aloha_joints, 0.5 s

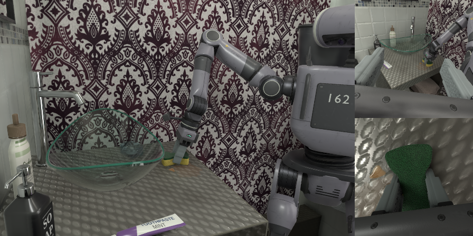R joints 4 125 -48 126 -109 36 95, 267 -545 20, 17 -29 -94, -84 -54 1, 39. L joints 61 26 -8 131 -84 73 4, 317 69 422, 17 -98 -7, -98 -16 -11, 94. Torso joints 302. Camera 1082 -199 400, -89 -38 -25, -40 92 3
[1.064, 0.451, -0.144, 2.283, -1.469, 1.272, 0.068, 1.00, 0.073, 2.184, -0.845, 2.192, -1.909, 0.624, 1.666, 0.41, 0.302]

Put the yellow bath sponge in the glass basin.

[1.065, 0.451, -0.144, 2.282, -1.468, 1.273, 0.068, 1.00, -0.109, 1.991, -0.428, 2.144, -1.894, 0.924, 1.730, 0.40, 0.301]
